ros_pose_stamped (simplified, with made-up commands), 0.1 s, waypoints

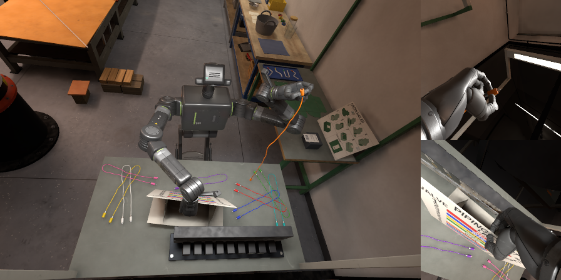R 553 -112 1139, -54 6 -84, 83 -9 -54, 0, tips 18 36 107, 20 50 106, 6 45 63, -10 43 56, -22 42 51. L 325 287 1618, 90 -17 41, 5 -88 -48, 2, tips 18 -34 106, 20 -57 108, 6 -46 63, -10 -43 56, -22 -42 51. Base. Camera 819 -197 2057, -55 19 -81, 12 98 15
right_pose: {position: {x: 0.5535, y: -0.1116, z: 1.1388}, orientation: {x: -0.715, y: -0.639, z: 0.190, w: 0.211}}
right_gripper: {position: 0.0000}
right_thumb: {thumb_x: 0.0179, thumb_y: 0.0359, thumb_z: 0.1067}
right_index: {index_x: 0.0195, index_y: 0.0502, index_z: 0.1064}
right_middle: {middle_x: 0.0064, middle_y: 0.0450, middle_z: 0.0630}
right_ring: {ring_x: -0.0100, ring_y: 0.0430, ring_z: 0.0559}
right_little: {little_x: -0.0218, little_y: 0.0419, little_z: 0.0510}
left_pose: {position: {x: 0.3252, y: 0.2869, z: 1.6183}, orientation: {x: -0.507, y: 0.198, z: -0.825, w: 0.152}}
left_gripper: {position: 0.0025}
left_thumb: {thumb_x: 0.0184, thumb_y: -0.0336, thumb_z: 0.1064}
left_index: {index_x: 0.0196, index_y: -0.0566, index_z: 0.1084}
left_middle: {middle_x: 0.0064, middle_y: -0.0455, middle_z: 0.0627}
left_ring: {ring_x: -0.0099, ring_y: -0.0433, ring_z: 0.0558}
left_little: {little_x: -0.0220, little_y: -0.0423, little_z: 0.0509}
base: {forward: 0.0000, left: 0.0000, turn_left: 0.000}

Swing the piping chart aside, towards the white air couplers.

right_pose: {position: {x: 0.4998, y: -0.1664, z: 1.1555}, orientation: {x: -0.774, y: -0.559, z: 0.174, w: 0.239}}
right_thumb: {thumb_x: 0.0199, thumb_y: 0.0514, thumb_z: 0.0972}
right_index: {index_x: 0.0225, index_y: 0.0381, index_z: 0.0975}
right_middle: {middle_x: 0.0064, middle_y: 0.0451, middle_z: 0.0631}
right_ring: {ring_x: -0.0101, ring_y: 0.0433, ring_z: 0.0557}
right_little: {little_x: -0.0211, little_y: 0.0411, little_z: 0.0517}
left_pose: {position: {x: 0.3257, y: 0.2863, z: 1.6182}, orientation: {x: -0.506, y: 0.199, z: -0.825, w: 0.153}}
left_gripper: {position: 0.0008}
left_thumb: {thumb_x: 0.0190, thumb_y: -0.0398, thumb_z: 0.1033}
left_index: {index_x: 0.0204, index_y: -0.0485, index_z: 0.1043}
left_middle: {middle_x: 0.0064, middle_y: -0.0446, middle_z: 0.0626}
left_ring: {ring_x: -0.0102, ring_y: -0.0428, ring_z: 0.0555}
left_little: {little_x: -0.0216, little_y: -0.0423, little_z: 0.0508}
base: {forward: 0.0000, left: 0.0007, turn_left: 0.001}
